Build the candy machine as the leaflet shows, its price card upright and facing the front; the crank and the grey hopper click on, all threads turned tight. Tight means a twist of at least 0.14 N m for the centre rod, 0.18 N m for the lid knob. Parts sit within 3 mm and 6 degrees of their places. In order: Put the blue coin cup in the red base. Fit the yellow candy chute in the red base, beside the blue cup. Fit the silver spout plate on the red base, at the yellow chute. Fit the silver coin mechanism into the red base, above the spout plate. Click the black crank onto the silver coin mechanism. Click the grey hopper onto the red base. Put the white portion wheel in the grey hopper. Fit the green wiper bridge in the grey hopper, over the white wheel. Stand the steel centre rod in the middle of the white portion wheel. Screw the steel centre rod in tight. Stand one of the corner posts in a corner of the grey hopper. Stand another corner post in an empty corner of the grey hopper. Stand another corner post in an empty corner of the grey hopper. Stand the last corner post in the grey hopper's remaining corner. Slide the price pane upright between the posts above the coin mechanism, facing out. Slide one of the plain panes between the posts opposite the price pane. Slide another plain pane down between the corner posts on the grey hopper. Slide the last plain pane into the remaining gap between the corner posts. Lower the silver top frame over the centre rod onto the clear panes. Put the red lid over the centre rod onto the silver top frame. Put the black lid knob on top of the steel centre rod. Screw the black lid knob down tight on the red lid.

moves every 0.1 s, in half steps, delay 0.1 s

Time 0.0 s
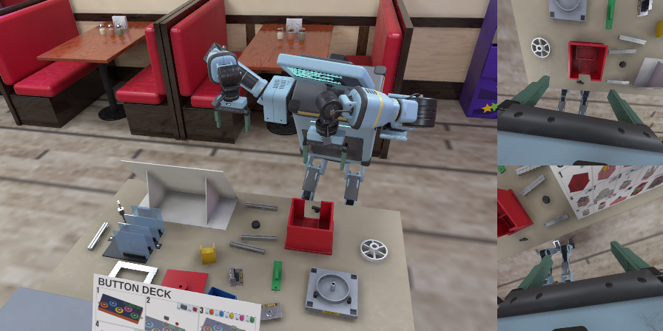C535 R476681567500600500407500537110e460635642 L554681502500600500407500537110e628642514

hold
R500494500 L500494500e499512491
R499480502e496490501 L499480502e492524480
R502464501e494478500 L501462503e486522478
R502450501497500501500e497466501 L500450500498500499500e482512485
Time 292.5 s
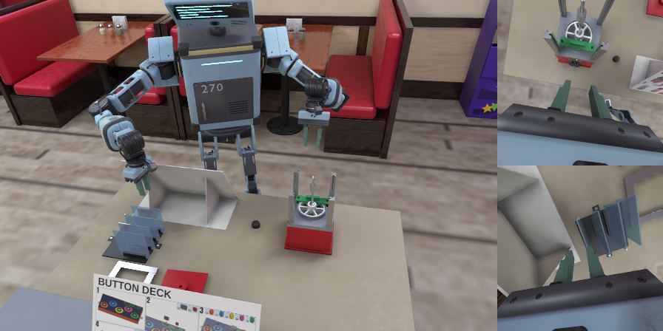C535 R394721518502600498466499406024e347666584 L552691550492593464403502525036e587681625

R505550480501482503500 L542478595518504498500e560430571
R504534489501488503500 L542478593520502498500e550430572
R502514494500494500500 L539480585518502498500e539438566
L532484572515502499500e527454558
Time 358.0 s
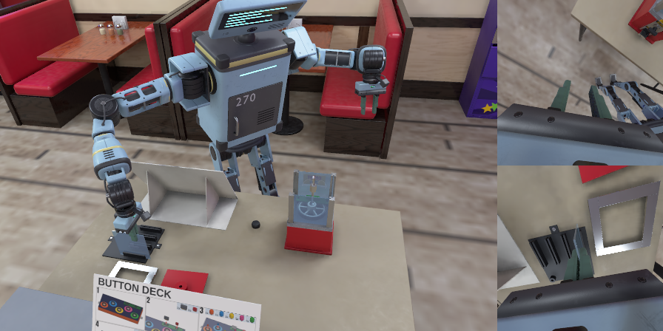C535 R388741482500600500478500402002e367645544 L615684594502598483401500489036e624658674

R500464500
R500462500e492502518
R500472500e493504515
R500484500
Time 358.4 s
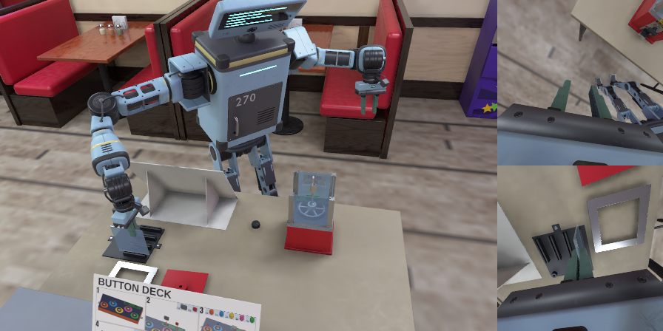C535 R388734482500600500478500403002e365645547 L615684594502598483401500489036e624658674

hold
hold
R500500500
hold
R508496503500498500500
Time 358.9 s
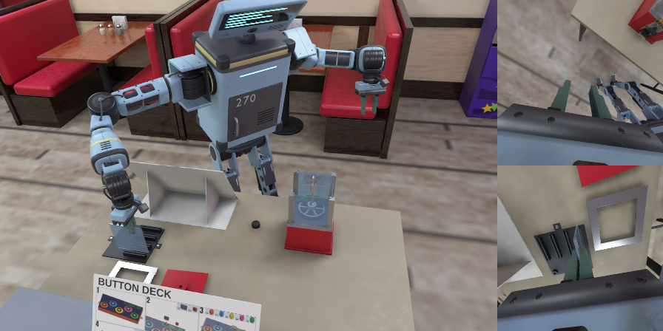C535 R388732482500600500478500402002e364645548 L615684594502598483401500489036e624658674

R518492504500494500500
R535484508500488500500
R555476512500480500500
R575466517500474500500
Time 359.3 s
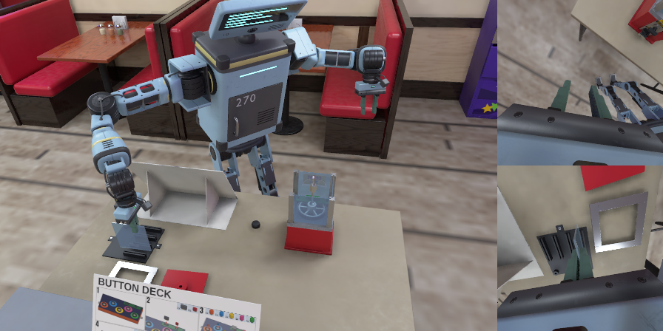C535 R392730483500600500482500402002e364645548 L615684594502598483401500489036e624658674

R590460522500468500500
R598454523497466501500
R600454523497464501500
R600456523500464500500
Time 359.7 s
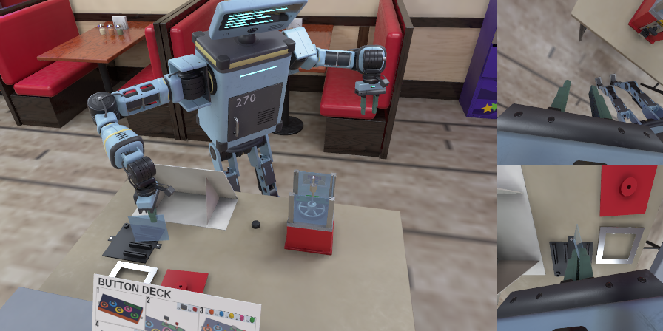C535 R410722487499600499505499400002e365644546 L615684594502598483401500489036e624658674

R600456523500464500500
R600456523500466500500
R600454523497466501500e538488452
R600454523497466501500e545482448
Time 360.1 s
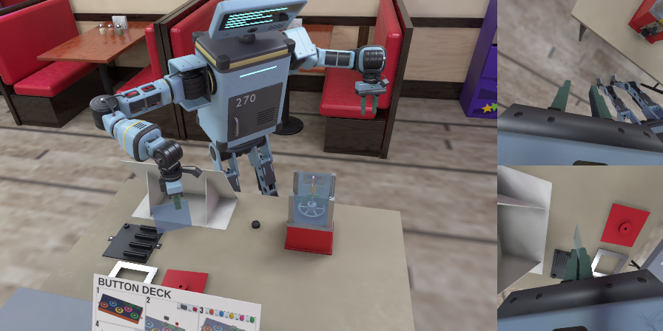C535 R432712492499600498531498405002e371643538 L615684594502598483401500489036e624658674

R599454521499464502500
R598458523502464501500
R600456522500466500500
R600456523497466501500
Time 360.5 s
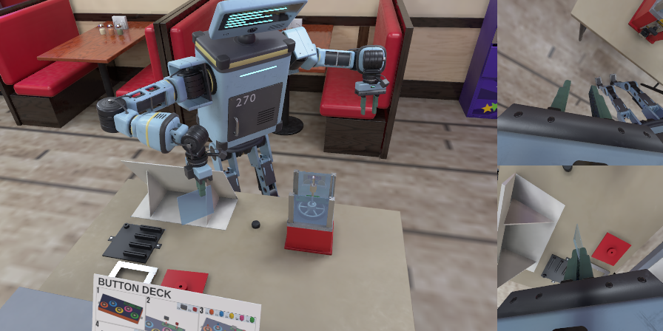C535 R454703497499600496555498416002e382639526 L615684594502599483401500489036e624658674

R599456525497464501500e580470451
R599454525499464502500e585466455
R600454523499466502500e588468460
R598458523499466502500e592472466
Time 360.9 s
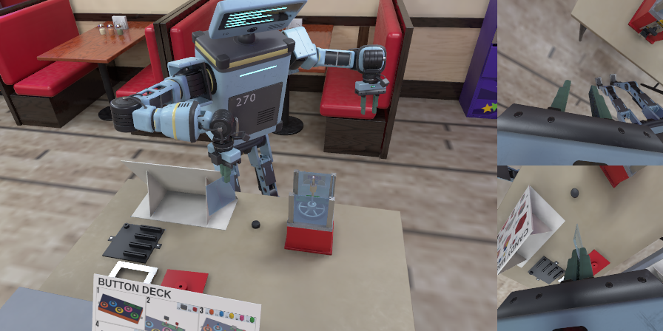C535 R475693502499600495575497434002e399633515 L615684594502598483401500489036e624658674

R599454521499466502500e594468473
R600454523499464502500e598470478
R600454523499464502500e597470487
R594456521497468501500
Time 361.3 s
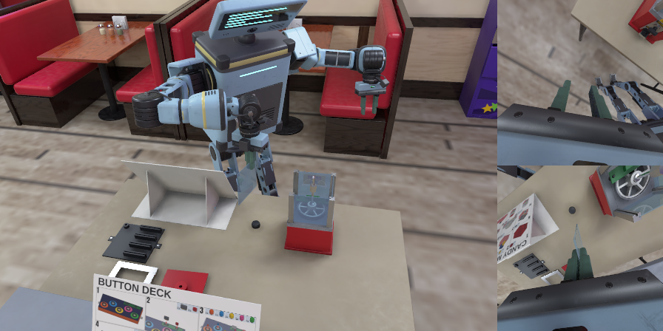C535 R497683507498600494589499455002e420627509 L615684594502599483401500489036e624658674

R582464519497472501500
R563474515500478500500
R543480510500484500500
R524488504500492500500
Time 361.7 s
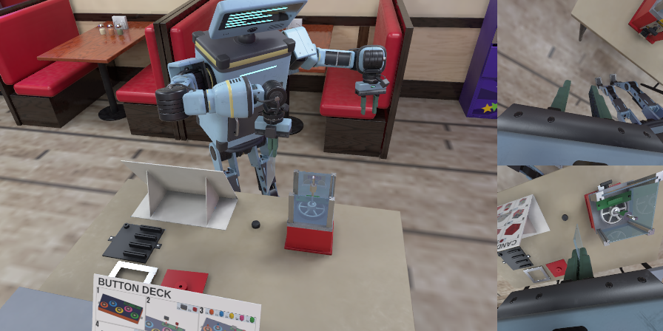C535 R514675511498600493597500475002e438622508 L615684594502599483401500489036e624658674

R510494501500496500500
R502498501
hold
hold
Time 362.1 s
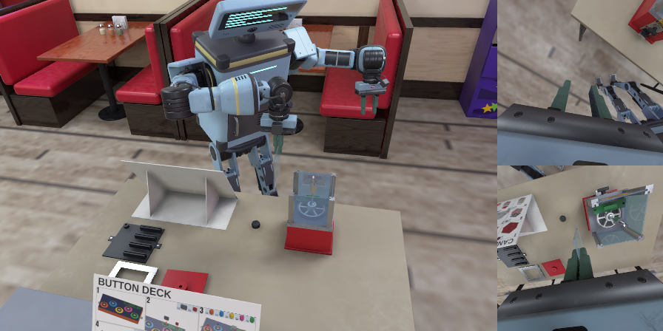C535 R518674512498600493598500480002e441622509 L615684594502598483401500489036e624658674

R500498500 L500504500
R500496500498500499500e499498497 L500512500502500501500e503510499
R500496500e501504492 L500520500e503520497
Re503516486 L500528500e506526496
R500494500e503520486 L500530500500500500500e507528498
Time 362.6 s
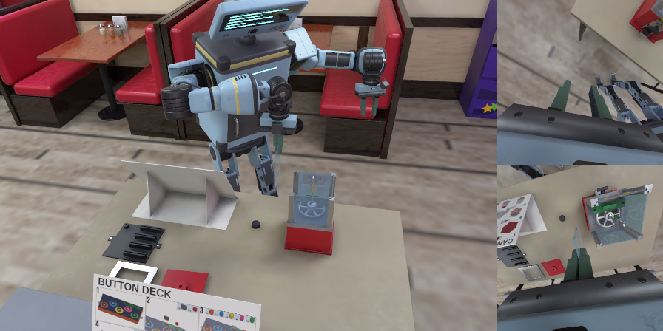C535 R518674512499600492598500479002e441622508 L615687594502599484401500489036e624660674

Re503526484 L500534500e509532499
Re505528485 L500534500500500500500e509534499
Re506530487 L500536500e507538498
R500494500e505526491 L500534500e506534502
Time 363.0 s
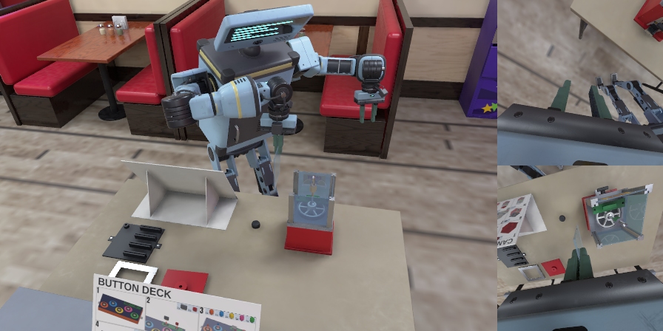C535 R518674512499600492598500479002e442628505 L615695594502599484401500489036e626667674

R500500500e507528492 L499536502e506534502
R500502500e506528494 L500532500e506534502
Re506522496 L500526500498500499500e504528501
R500500500e505518498 L500522500e501522503
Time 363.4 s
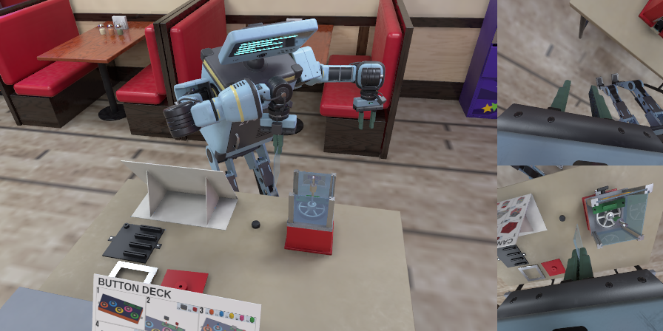C535 R518674512499600492598500479002e443634503 L615702594502599484401500489036e627674674

R500502500e505514498 L500516500e501518503
R500502500e503508499 L501508498498500499500e501510503
L500504500
hold
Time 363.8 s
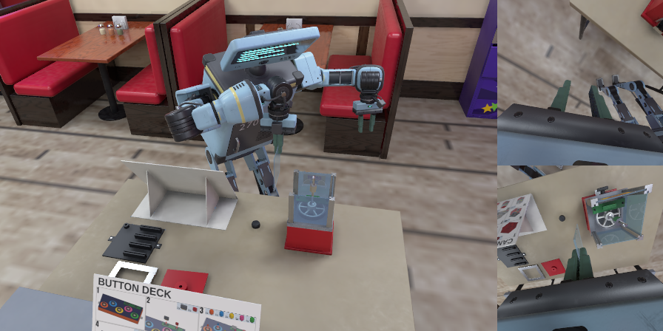C535 R518674512499600492598500479002e444637502 L615705594502599483401500488036e627678674

hold
R501502498
hold
R502498501 L500498500
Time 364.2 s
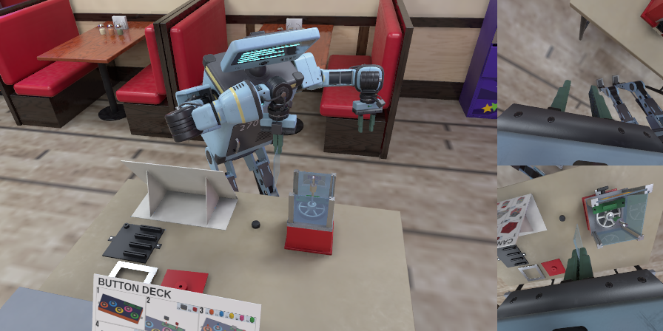C535 R517674512499600492598500479002e444637502 L615705594503598483401500488036e627678674

R504490501e505490504 L500488500
R509482503e509476510 L502472501
R521474505e520466515 L502450501e507488479
R535472508502500501500e533470515 L502436501e510478478
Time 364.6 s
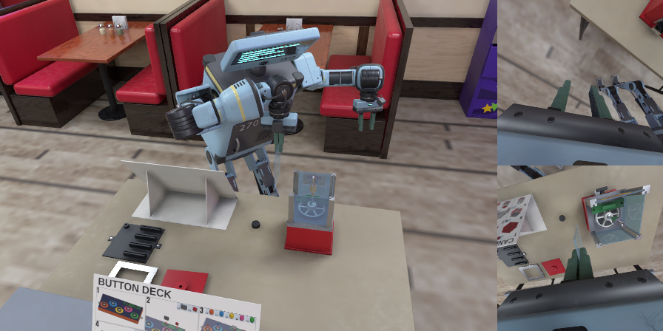C535 R518671512499600492598500479002e445635503 L615702594502598483401500488036e628678673

R545482509 L504430501e510474476
R547500510 L504436501e509476473
R543518510 L504452499e507482479
R535528508 L502470501501502503500e505488487
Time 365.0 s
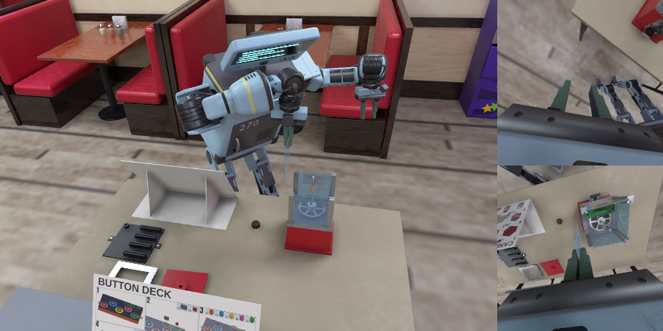C535 R528668514498600493598500479002e456631506 L616687594503598483401501488036e630672667

R521528505 L500488500
R512522502 L500498500500500500500
L500500500
hold
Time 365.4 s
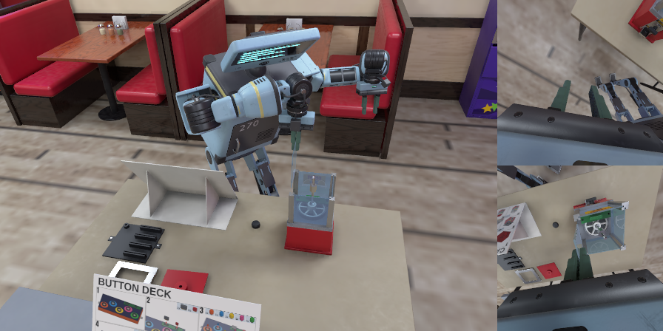C535 R533673515498600493598500479002e458633506 L616684594501599483401500489036e631672666

hold
R499504502500502500500
R499508502
R499514502
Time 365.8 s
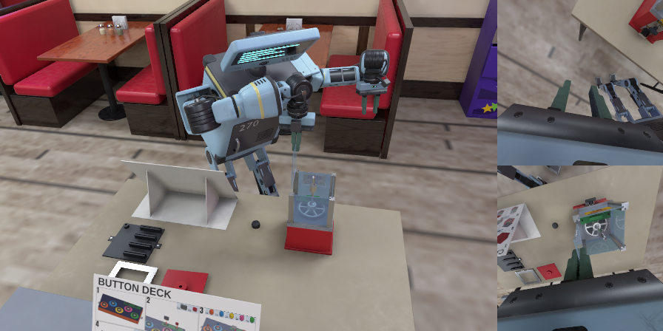C535 R533674515498600493598500479002e459633506 L616684594502599483401500489036e631672666

R499516502498500499500
R499518502
R501516503
R502512505
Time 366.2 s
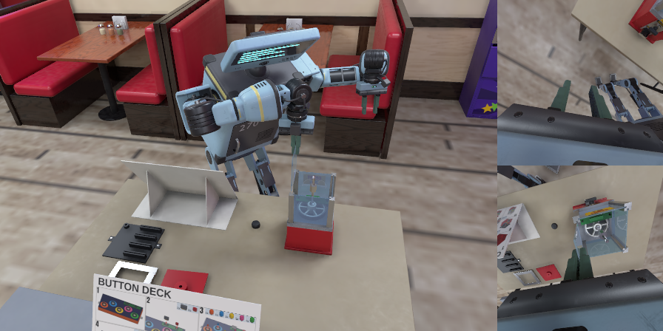C535 R533678516499600492598500478002e458634505 L616684594502599483401500489036e631672666

R503506510
R502502511
R501502511
R500502506504502499500
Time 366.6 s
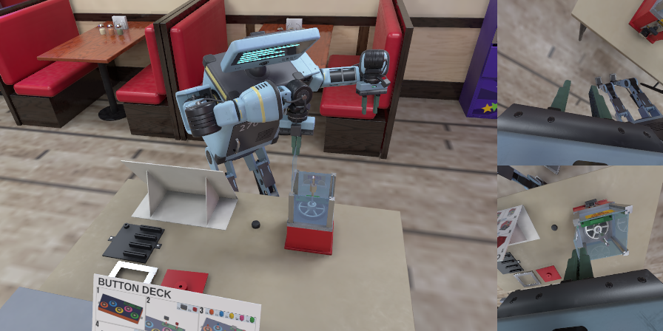C535 R533679518498600492598500479002e459635505 L616684594502599483401500489036e631672666

R500504500507502498500
R500506494509500499500
R499506491507500498500
R499506489505500498500
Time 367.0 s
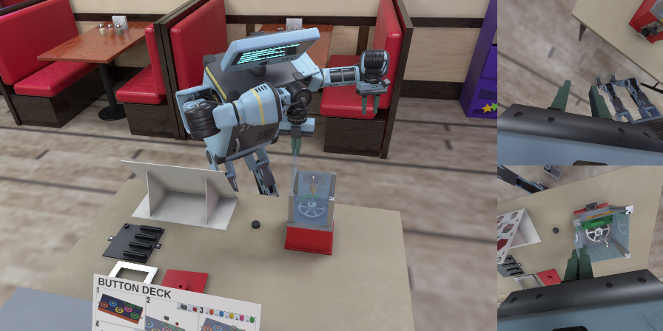C535 R533680517499600497598500478002e458637504 L616684594502599483401500489036e631672666

R499506489504500499500
R501506492
R500504494
R499504497
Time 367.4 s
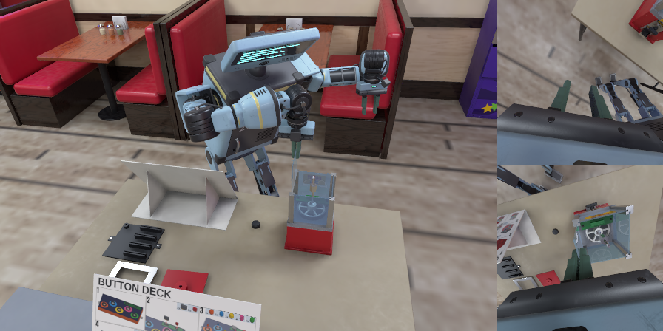C535 R533681515500600500598500478002e458638503 L616684594502599483401500489036e631672666

R498506499e494496500
R496506501
R496504501
R496508501
